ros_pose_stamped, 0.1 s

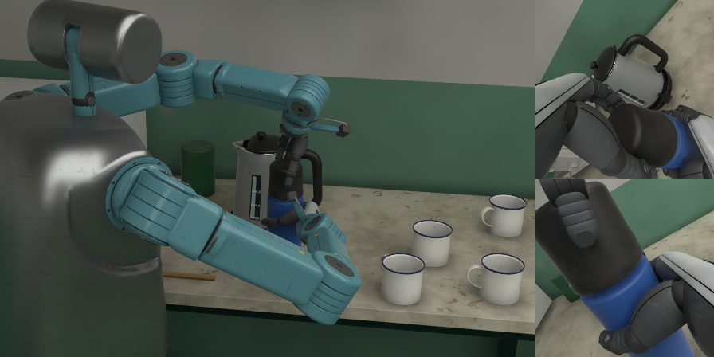R 530 55 140, -25 91 -34, 97 26 -1, 60, tips 15 13 124, 21 95 127, 4 81 126. L 537 35 249, -18 11 -98, -54 -84 0, 82, tips 15 2 124, 21 -95 125, 4 -95 125. Camera -552 -1293 952, 57 73 -39, 79 -61 2
right_pose: {position: {x: 0.5301, y: 0.0546, z: 0.1402}, orientation: {x: -0.499, y: -0.648, z: -0.347, w: 0.458}}
right_gripper: {position: 0.0596}
right_thumb: {thumb_x: 0.0154, thumb_y: 0.0134, thumb_z: 0.1237}
right_index: {index_x: 0.0208, index_y: 0.0950, index_z: 0.1271}
right_middle: {middle_x: 0.0042, middle_y: 0.0810, middle_z: 0.1256}
left_pose: {position: {x: 0.5366, y: 0.0352, z: 0.2486}, orientation: {x: -0.954, y: 0.279, z: 0.100, w: 0.029}}
left_gripper: {position: 0.0815}
left_thumb: {thumb_x: 0.0152, thumb_y: 0.0018, thumb_z: 0.1244}
left_index: {index_x: 0.0207, index_y: -0.0948, index_z: 0.1250}
left_middle: {middle_x: 0.0041, middle_y: -0.0948, middle_z: 0.1252}

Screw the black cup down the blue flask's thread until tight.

right_pose: {position: {x: 0.5303, y: 0.0547, z: 0.1402}, orientation: {x: -0.500, y: -0.650, z: -0.347, w: 0.456}}
right_gripper: {position: 0.0447}
right_thumb: {thumb_x: 0.0179, thumb_y: 0.0487, thumb_z: 0.1160}
right_index: {index_x: 0.0209, index_y: 0.0835, index_z: 0.1288}
right_middle: {middle_x: 0.0049, middle_y: 0.0668, middle_z: 0.1223}
left_pose: {position: {x: 0.5366, y: 0.0354, z: 0.2485}, orientation: {x: -0.954, y: 0.281, z: 0.101, w: 0.029}}
left_gripper: {position: 0.0685}
left_thumb: {thumb_x: 0.0152, thumb_y: -0.0062, thumb_z: 0.1244}
left_index: {index_x: 0.0207, index_y: -0.0853, index_z: 0.1250}
left_middle: {middle_x: 0.0041, middle_y: -0.0868, middle_z: 0.1252}
